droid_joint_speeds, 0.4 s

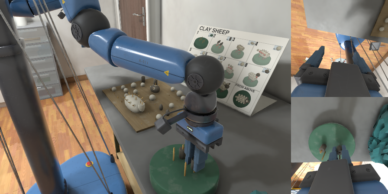R joints 60 16 70 0 -86 -70, 304 -602 72, 0 0 -100, 17 -99 0, 18. L joints 0 -40 142 0 -106 0, 177 216 201, -7 0 -100, 0 -100 0, 94. Torso joints 831. Base. Camera 59 -916 454, 32 82 -47, 92 -38 -4

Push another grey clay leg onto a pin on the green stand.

[0.00, 0.03, -0.17, 0.00, 0.13, 0.00, 1.00, -0.02, 0.00, 0.00, 0.00, 0.00, 0.02, 0.00, 0.000, 0.000, 0.000, 0.000]
